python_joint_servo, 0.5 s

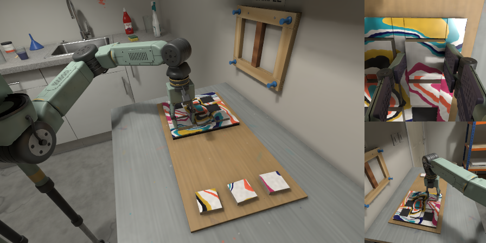R joints -64 103 79 109 74 96 47, 678 60 46, 0 0 -100, -100 8 0, 53. Torso joints 580. Base. Camera 525 -485 459, 21 78 -60, 94 -32 -8
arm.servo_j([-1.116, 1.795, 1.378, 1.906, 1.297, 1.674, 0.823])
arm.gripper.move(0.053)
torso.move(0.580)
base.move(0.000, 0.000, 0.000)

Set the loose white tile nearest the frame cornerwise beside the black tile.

arm.servo_j([-1.117, 1.788, 1.385, 1.911, 1.304, 1.667, 0.823])
arm.gripper.move(0.063)
